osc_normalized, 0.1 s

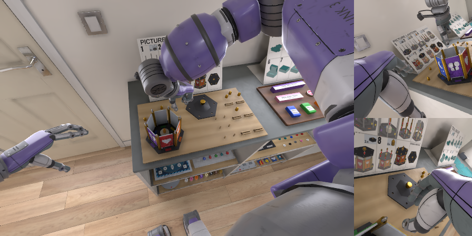R 436 -167 977, -4 -3 -100, 44 -90 1, 35, tips 15 22 125, 23 72 125, 6 72 126, -10 40 66. L 366 207 993, 12 -45 -88, -67 62 -41, 96, tips 15 12 123, 21 -106 124, 4 -106 125, -13 -107 122. Base. Head -21 55. Camera 99 -25 1401, 54 -20 -82, -35 -94 0

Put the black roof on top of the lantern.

[0.051, -0.125, -0.051, 0.003, -0.005, -0.013, 0.26, 0.000, 0.000, 0.000, 0.000, 0.000, 0.000, 0.000, 0.000, 0.000, 0.000, 0.000, 0.000, 0.000, 0.000, 0.000, 0.000, 0.000, 0.000, -1.00, 0.000, 0.000, 0.000, 0.000, 0.000, 0.000, 0.000, 0.000, 0.000, 0.000, 0.000, 0.000, 0.000, 0.000, 0.000, 0.000, 0.000]
